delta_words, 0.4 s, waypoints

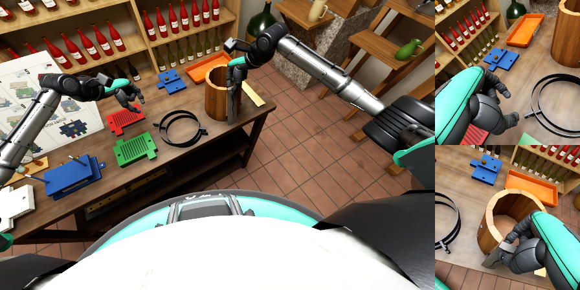R 50 455 457, -15 94 -29, -38 22 90, 1, tips 15 36 124, 17 58 125, 7 45 63, -10 42 56, -22 41 51. L -271 471 403, 33 94 -5, -13 -1 -99, 15, tips 15 -26 124, 15 -69 125, 6 -43 74, -10 -40 66, -21 -40 59. Base. Head -8 62. Camera 1459, 0 89 46, 100 0 0

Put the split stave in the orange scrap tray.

R right 5 up 27 near 9 tipaway 0 close 1t503517494i502484493m500500500r500501499l501499500 L right 0 close 1t500499500i500500500m500500500r500500500l500500500 B500500500
